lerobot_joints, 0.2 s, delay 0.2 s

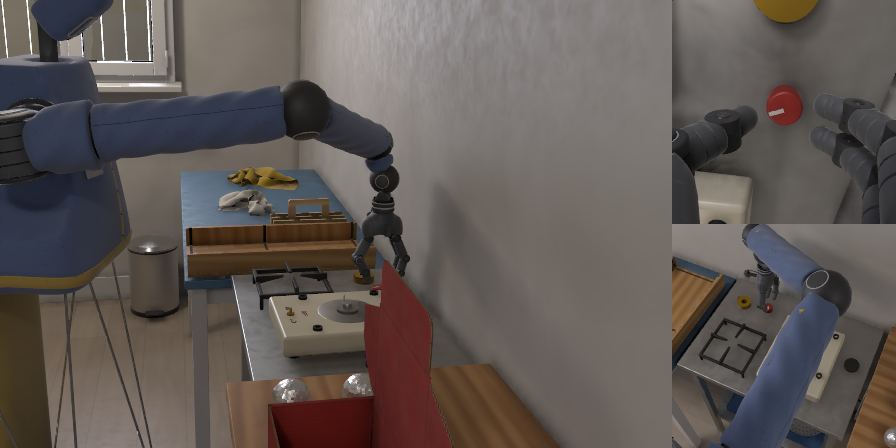R joints 99 -9 -114 69 -70 17 149, 798 260 56, 0 -1 -100, 93 36 0, 45, tips 0 -34 176, 15 34 178, -15 34 178. Torso joints 687. Camera 775 -1633 768, -5 96 -29, 100 6 3
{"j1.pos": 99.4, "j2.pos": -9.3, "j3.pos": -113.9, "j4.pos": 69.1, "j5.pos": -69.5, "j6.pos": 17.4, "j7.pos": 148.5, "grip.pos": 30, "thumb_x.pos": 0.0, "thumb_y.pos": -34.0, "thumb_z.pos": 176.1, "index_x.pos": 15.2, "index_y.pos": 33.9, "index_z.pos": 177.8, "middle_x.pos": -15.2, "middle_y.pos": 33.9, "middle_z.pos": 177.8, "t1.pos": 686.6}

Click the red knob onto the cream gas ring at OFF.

{"j1.pos": 97.3, "j2.pos": -9.5, "j3.pos": -114.5, "j4.pos": 68.4, "j5.pos": -68.6, "j6.pos": 15.6, "j7.pos": 148.3, "grip.pos": 31, "thumb_x.pos": 0.0, "thumb_y.pos": -35.5, "thumb_z.pos": 176.4, "index_x.pos": 15.2, "index_y.pos": 34.3, "index_z.pos": 177.7, "middle_x.pos": -15.2, "middle_y.pos": 34.3, "middle_z.pos": 177.7, "t1.pos": 686.6}
